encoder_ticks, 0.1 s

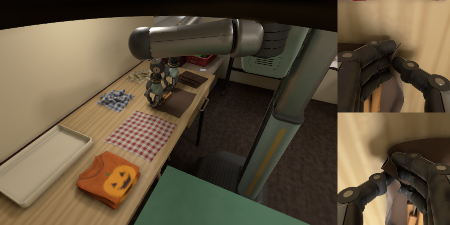R joints 84 22 -112 96 -64 -18 -16, 527 -96 809, 18 -1 -98, -98 3 -18, 0, tips 0 -6 142, 23 7 145, 0 11 146, -23 6 145. L joints 85 24 -113 96 -62 -17 -22, 535 105 810, 18 0 -98, 98 -4 18, 0, tips 0 6 142, 23 -6 145, 0 -11 146, -23 -7 145. Torso joints 765. Base. Camera 92 842 1446, 32 -70 -64, -91 -42 1
3001,2303,776,3135,1323,1841,1863,0,0,-6,142,23,7,145,0,11,146,-23,6,145,3014,2319,761,3135,1348,1852,1800,0,0,6,142,23,-6,145,0,-11,146,-23,-7,145,765,0,0,2048

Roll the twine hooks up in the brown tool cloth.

3004,2317,772,3179,1331,1788,1886,0,0,-2,140,23,6,145,0,6,145,-23,5,145,3016,2334,757,3179,1359,1799,1819,0,0,3,140,23,-7,145,0,-6,144,-23,-7,145,765,0,0,2048
